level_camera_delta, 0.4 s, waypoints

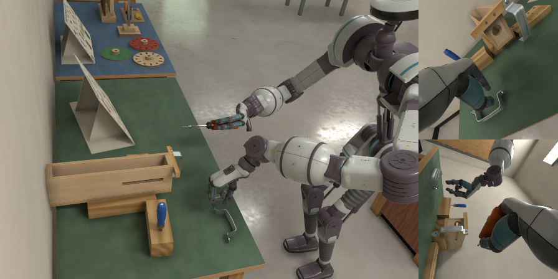R 147 888 1296, -91 14 -38, 26 -52 -82, 36, tips 26 30 154, 30 87 155, 5 85 154. L 169 1013 986, 4 99 -15, 96 1 29, 8, tips 22 -38 153, 24 -78 155, 9 -54 93. Base. Camera 1888, 8 60 80, 99 -13 0

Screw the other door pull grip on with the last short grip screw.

R500500500501500500485t499527492i499482495m500493497 L511481487508500502501t501500500i500499500m500500500 B500500500
